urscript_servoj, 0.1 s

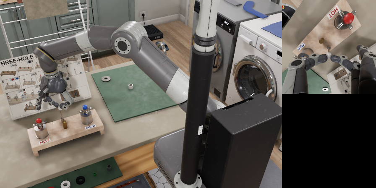R joints -36 45 4 71 -25 76 -24, 587 417 154, 0 -1 -100, 73 69 0, 8, tips 0 -17 158, 30 94 177, 0 14 160, -30 95 176. Torso joints 813. Base. Camera -552 558 1054, 71 -35 -61, -45 -89 -2
servoj([-0.6341, 0.7854, 0.0665, 1.2325, -0.4377, 1.3319, -0.4232])
rq_move(242)
set_thumb([0.000, -0.017, 0.158])
set_index([0.030, 0.094, 0.177])
set_middle([0.000, 0.014, 0.160])
set_ring([-0.030, 0.095, 0.176])
set_torso([0.813])
set_base([0.000, 0.000, 0.0000])

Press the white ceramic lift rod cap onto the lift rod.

rq_move(236)
set_thumb([0.000, -0.019, 0.158])
set_index([0.030, 0.095, 0.176])
set_middle([0.000, 0.016, 0.160])
set_base([0.000, 0.000, -0.0003])
